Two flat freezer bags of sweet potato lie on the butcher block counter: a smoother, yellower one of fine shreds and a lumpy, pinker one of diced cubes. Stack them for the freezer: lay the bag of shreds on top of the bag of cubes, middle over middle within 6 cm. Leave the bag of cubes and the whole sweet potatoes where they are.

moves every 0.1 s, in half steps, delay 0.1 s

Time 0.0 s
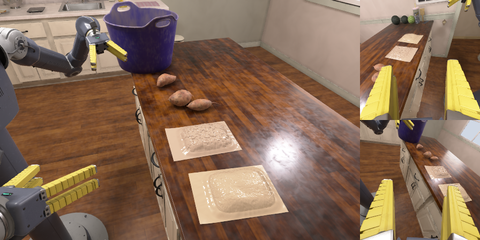C538 R441595328523541589597481484110e375638264 L430598475554540426418504442110e348637551

hold
Re494492490
Re481478473
Re474468463
Re472464462
Re472462462
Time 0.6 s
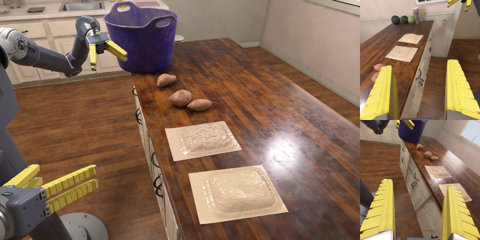C538 R441595328522541589597481484110e372634259 L430598475554539426418504442110e348637551

Re472460464
Re473458466
Re476456467
Re477456468
Re477454470
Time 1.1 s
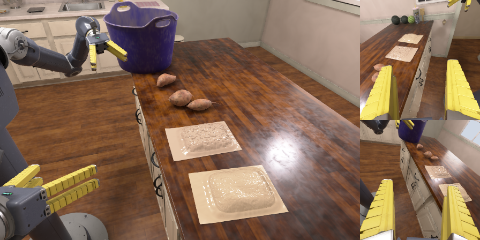C538 R441595328522541589597481484110e364622249 L430598475554539426418504442110e348638551

Re478452472
Re479452474
Re482452477
Re483454479
Re485454480
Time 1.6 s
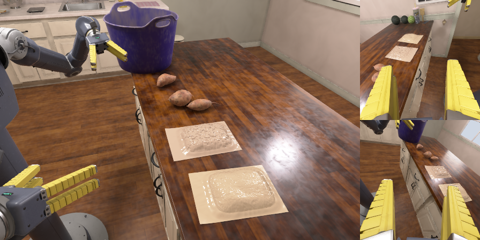C538 R441595328522541589597482484110e359609241 L430598475554540426418504442110e348637551

Re487456484
Re488458486
Re488460487
Re491462489
Re492464490
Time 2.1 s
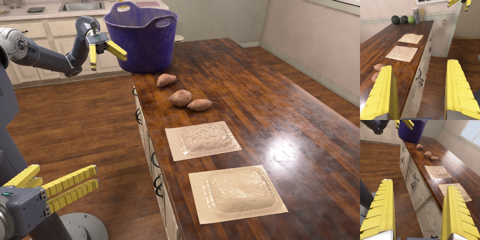C538 R441595328522541589597482484110e356597237 L430598475554540426418504442110e348637551

Re493466492
Re493468494
Re496472495
Re496474495
Re496474495
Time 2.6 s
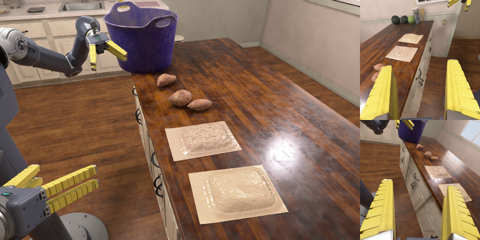C538 R441595328523541589597481484110e354588235 L430598475554540426418504442110e348637551

Re497476497
Re497476497
Re497478497
Re497480499
Re497480499
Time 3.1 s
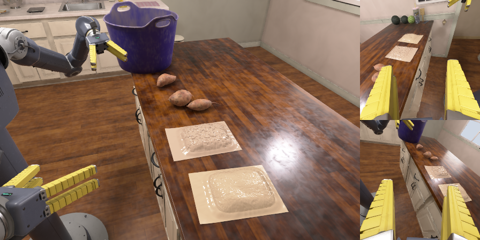C538 R441595328523540589597481484110e353582234 L430598475554540426418504442110e348637551

Re497480499
Re497480499
hold
Re497482499
Re497478499
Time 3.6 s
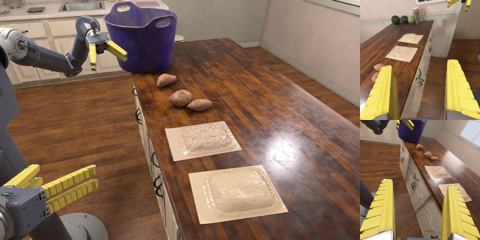C538 R441595328522541589597482484110e353577234 L430598475554540426418504442110e348637551

R510502503503504503500
R525508509507510508500
R542510513513516512500
R552512518519522516500
R559514519520524518500e536506509
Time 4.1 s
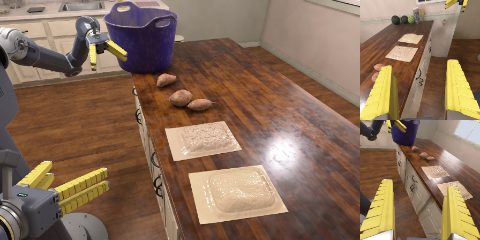C538 R448596330528535589596490474110e356575234 L430598475554539426418504442110e348637551

R562514520520524518500
R560512521519524516500
R559514519519526516500
R559514519520526518500
R560514521520526518500
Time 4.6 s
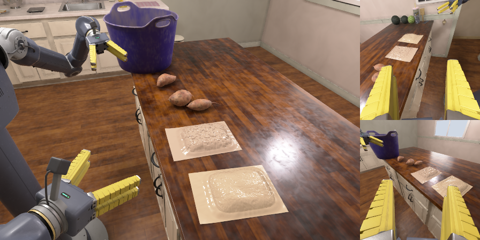C538 R465600336543524587588513453110e366578237 L430598475554540426418504442110e348637551

R561514518519526516500
R561514518519524516500
R560514521520524518500
R560514521520526518500
R559514519520526518500
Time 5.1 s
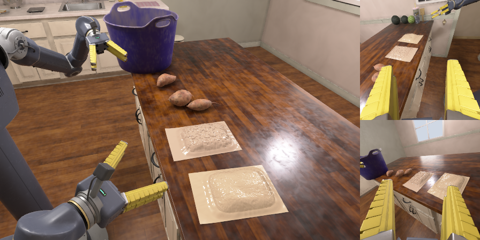C538 R482604341558517579571537440110e378583242 L430598475554540426418504442110e348637551

R559514519520526518500
R561514518517524517500
R559514519517524517500
R559514519520526518500
R559514519520526518500
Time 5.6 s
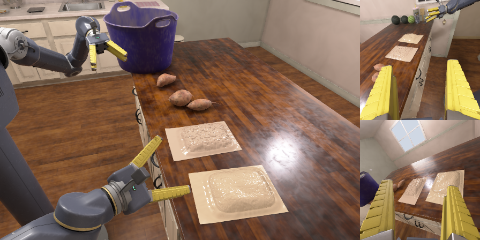C538 R499608347573515567548559435110e391584250 L430598475554540426418504442110e348637551

R562516520519526516500
R567516521519526516500
R569518522520524518500
R572518523518524519500
R572518525518524519500
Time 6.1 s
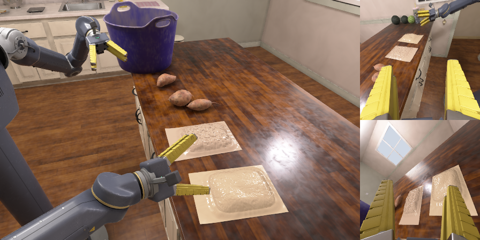C538 R517613352584516552522577440110e405587261 L430598475554540426418504442110e348637551

R572516525519526516500
R572516525519526516500
R572518525520524518500
R572518525518524519500
R572518523518526519500
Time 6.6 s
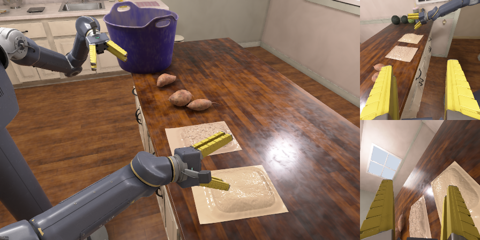C538 R537618359590523536496589454110e420589278 L430598475554540426418504442110e348637551

R572516523520526518500
R572518525520526518500
R574518524518524519500
R572518525518524519500
R572516523517526517500
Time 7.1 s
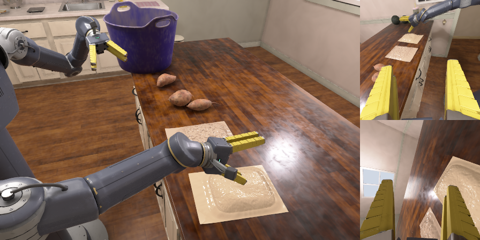C538 R557623365592534520471593475110e433589301 L430598475554540426418504442110e348637551

R570516524517524517500
R560514521517520515500
R543510515513516510500
R525504507507510506500
hold
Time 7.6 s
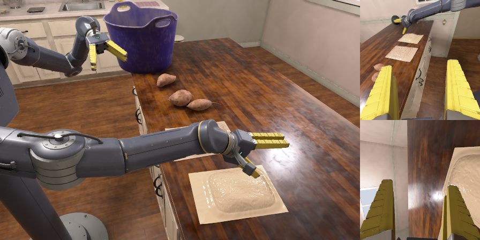C538 R572627370589544509457590495110e440587331 L430598475554540426418504442110e348637551

hold
hold
R502504499
R499524498
R497546497
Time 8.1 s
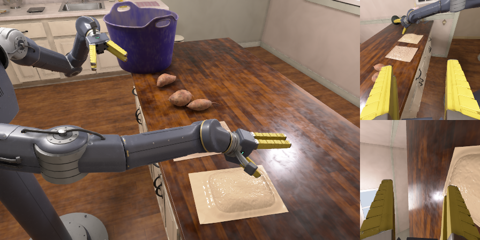C538 R573628370589544509456590496110e441587335 L430598475554539426418504442110e348637551

R497552497
R492542497
R473526492
R453520485
R439516477
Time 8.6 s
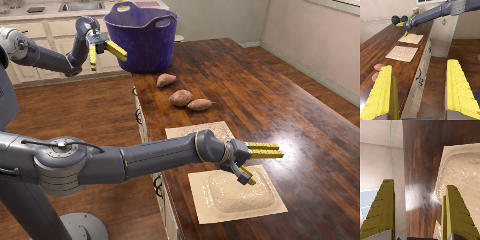C538 R569636369590544509456590496107e439593332 L430598476554539426418504442110e348638551

R430512476e476512398
R428514475e473510405
R425512474e469514413
R425512474e468516420
R425514474500500500470e466514427
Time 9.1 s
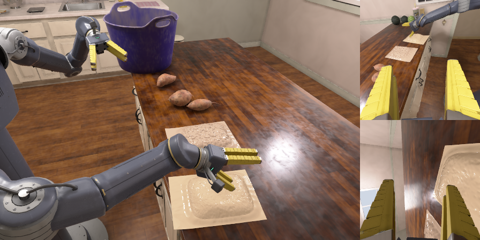C538 R551636363590544508457590496107e433595306 L430598475554539426418504443110e348638551

R435498477
R449474482501500502460
R445468481501500502460
R426476478499502503460
R411494471500502504460
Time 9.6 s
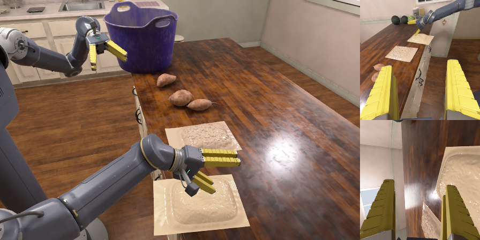C538 R534631358590544508456590496100e426595289 L430598475554539426418504442110e348638551

R404508470500502506461
R399516469500502504500e454506439
R399520469500502504484e453506443
R399526474500502504500e454514450
R399532480500502504500
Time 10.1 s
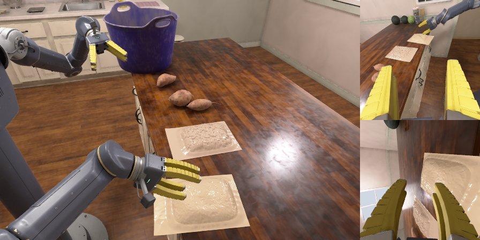C538 R507634350588547506453588497057e414596273 L430598475554539426418504442110e348638551

R400536486
R399540491499500503500
R418556494e466536479
R445576496501502502500e474542493
R469580497
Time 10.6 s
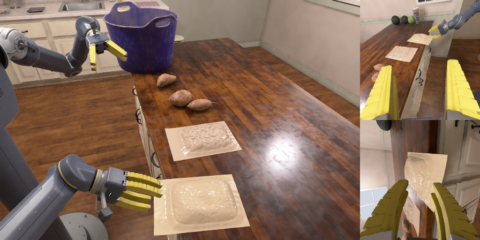C538 R482647347587549506451587497055e402605264 L430598475554539426418504442110e348638551

R487568499
R496544500
R500518500
hold
hold
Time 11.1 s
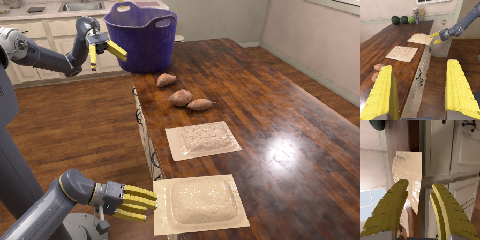C538 R479660347587550505451587497055e399613264 L430598475554539426418504442110e348637551

R517500506500500500494
R536500509500500500488
R546500512
R543502511500502500483e528490521
R541502510e526492522
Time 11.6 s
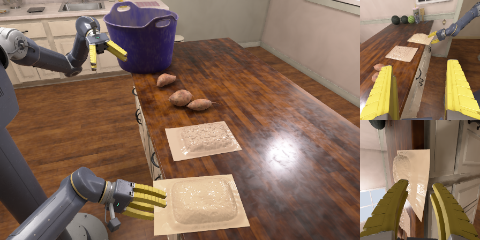C538 R487660349587550505450587498054e402613267 L430598475554540426418504442110e348637551

R536500509
R521500504
hold
hold
R499500498500500500460
hold
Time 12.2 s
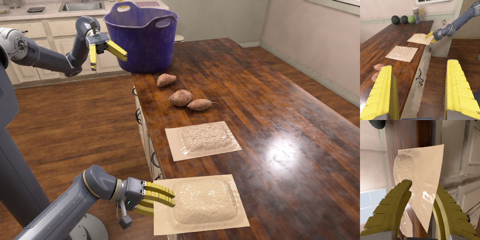C538 R493660350587550504450587498039e407612271 L430598475554539426418504442110e348637551

hold
hold
hold
hold
hold
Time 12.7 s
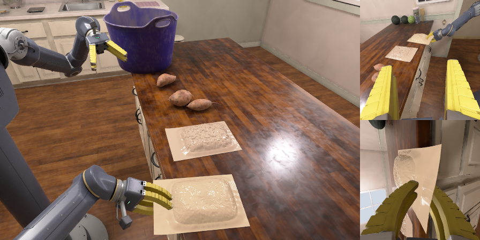C538 R493660350587550504451587498005e407612271 L430598475554539426418504442110e348637551

hold
hold
R498506501
hold
hold
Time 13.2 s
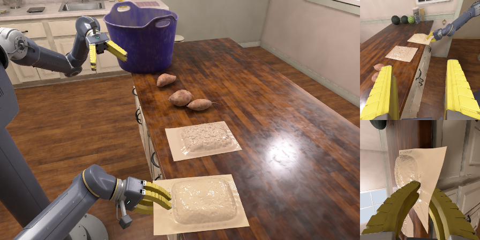C538 R493659350587549504451587498000e407611271 L430598475554539426418504442110e348637551

R504476500
R512442502
R525420503
R538408504e527438504
R548404507
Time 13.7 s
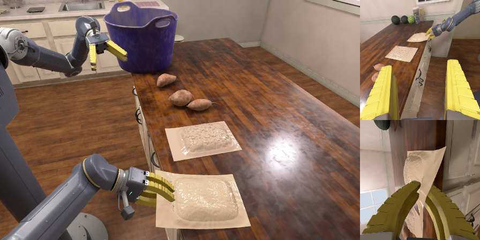C538 R497646350587550504450587498000e409606270 L430598475554539426418504442110e348637551

R554402506
R558404505
R559406507
R561406506e529436525
R563408507500500500500
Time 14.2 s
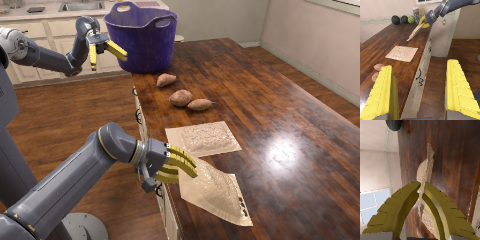C538 R513620352587550504450587498000e417589274 L430598475554540426418504442110e348637551

R566410508
R567414510
R568416518
R567420533
R565434556499498498500
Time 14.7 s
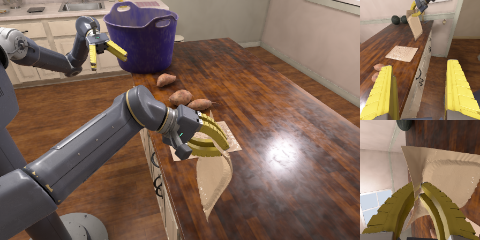C538 R531597356586550504450586498000e425574284 L430598475554540426418504442110e348637551

R558450576499496498500
R547468591499496498500e538478590
R536482600501496497500e533484592
R530492607501494497500
R526498608499494498500
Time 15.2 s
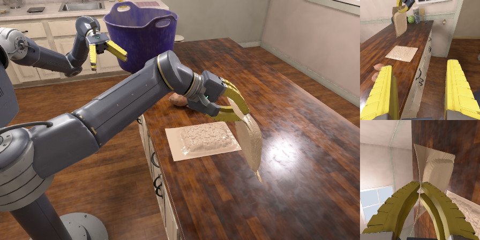C538 R545587379586550507450586496000e436566308 L430598475554540426418504442110e348637551

R526500608500494500500
R526500608
R526500608501496497500
R526500608501494497500
R525498606501494497500
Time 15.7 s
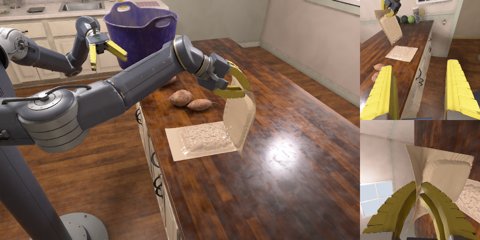C538 R553588408585551512450586493000e441566338 L430598475554540426418504442110e348637551

R526498602499496498500
R520498582499496498500
R512496558
R506496526
hold
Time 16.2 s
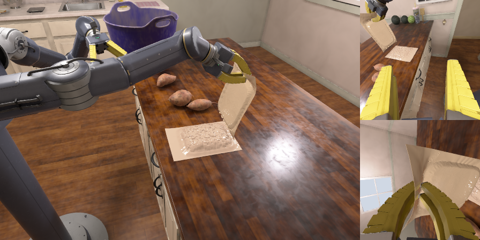C538 R559588430585551515450586491000e437566372 L430598475554540426418504442110e348637551

hold
hold
hold
hold
hold
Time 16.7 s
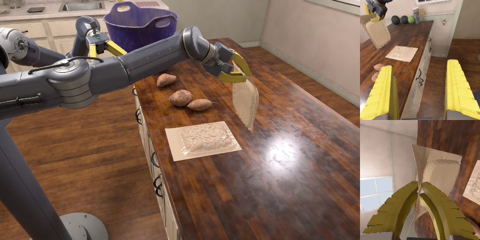C538 R559588430585550515451586491000e437566374 L430598475554540426418504442110e348637551

R500498500
hold
hold
R500528500
R496554500
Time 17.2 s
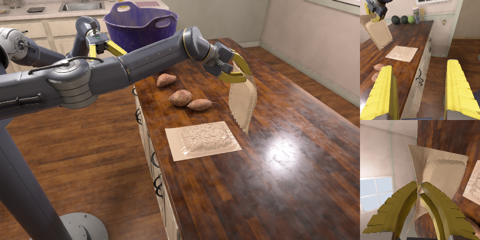C538 R559588430585550515451587491000e437566374 L430598475554539426418504442110e348637551

R480554497e516526444
R460536492501498497500e520514416
R448528489
R434530486501500497500
R418530483
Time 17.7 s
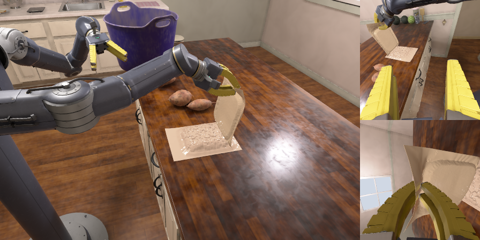C538 R550601429586549515452587491000e441573358 L430598475554539426418504442110e348638551

R408538481
R406548482502500499500e500532425
R412564484501500497500e497540439
R419574485
R428580486500500500500
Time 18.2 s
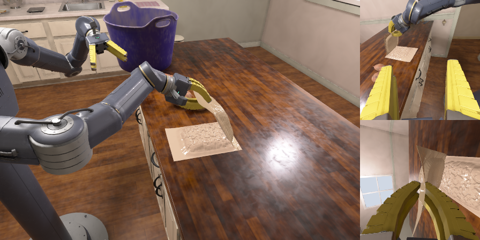C538 R525613424587546515455589492000e441580336 L430598475554539426418504442110e348638551

R435572488
R447570491499500498500
R461572494
R466572496499500498500e489548494
R468572496e489546494
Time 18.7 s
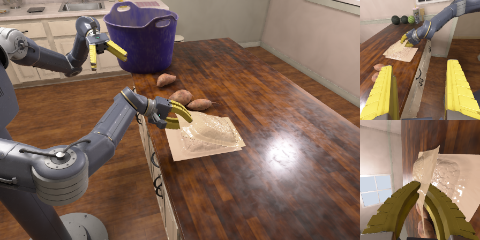C538 R510634421588545515456589492000e438597329 L430598475554539426418504442110e348638551

R471564497e487544494
R475554497502500499500e488538496
R484534498
hold
hold
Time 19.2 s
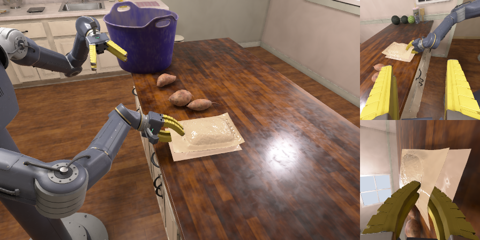C538 R504647420589544516457590493000e435607328 L430598475554539426418504442110e348637551

hold
hold
hold
R498500501500500500540
R498500501500500500540
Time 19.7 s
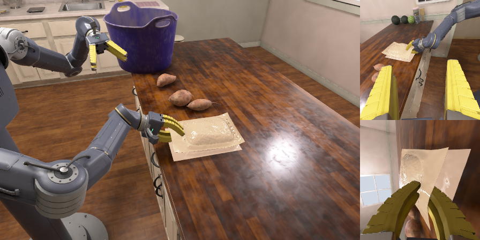C538 R504647421589544516457590493000e435607328 L430598475554539426418504442110e348637551

R500500500500500500540
R499500498500500500540
R497500499498500501540
R500500500500500500540
R501500502500500500537
hold
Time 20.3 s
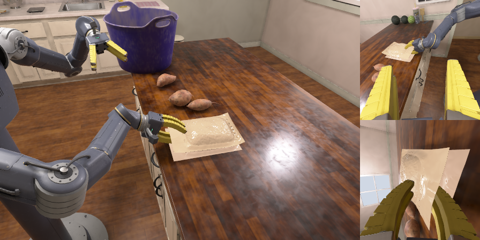C538 R504647421589544516457590493036e435607328 L430598475554539426418504442110e348637551

hold
hold
R483500496
R451500490
R422492484
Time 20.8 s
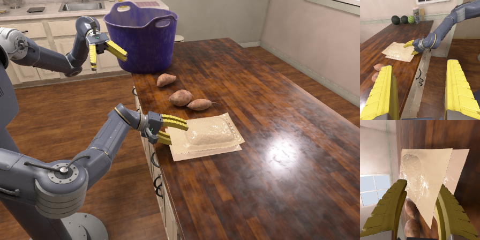C538 R503647420589544515457590492061e435608327 L430598475554539426418504442110e348637551

R407480483501500502500e489520472
R408460485500500504503e493506477
R419438485499500507500e499496487
R435432488497500508540e502490495
R451442490499502507540e505490502
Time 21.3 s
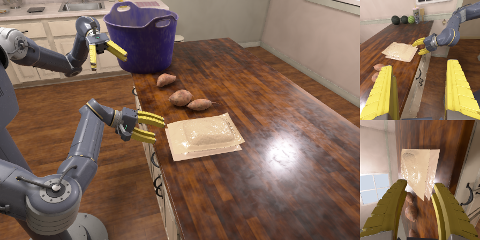C538 R482641417587546516455589492061e433611320 L430598475554539426418504442110e348638551

R468462496500502504540
R487482499
hold
hold
hold
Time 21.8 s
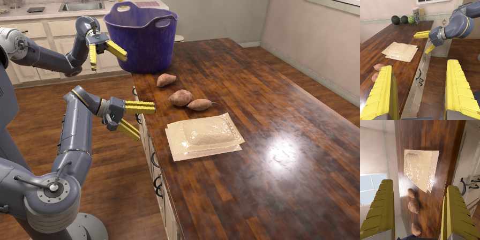C538 R472630415585550515451587492110e433610321 L430598475554539426418504442110e348637551

hold
hold
hold
hold
hold
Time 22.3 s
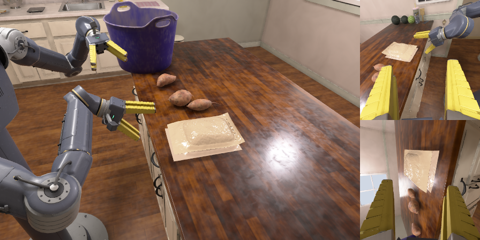C538 R472630415585550515451587492110e433610321 L430598475554539426418504442110e348637551

hold
hold
hold
hold
hold
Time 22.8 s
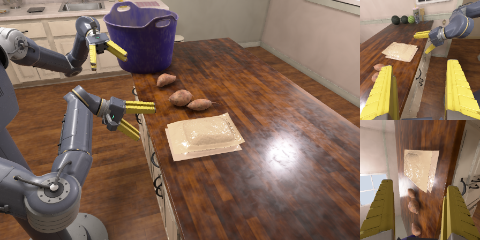C538 R472630415585550515451587492110e433610321 L430598475554539426418504442110e348637551

done
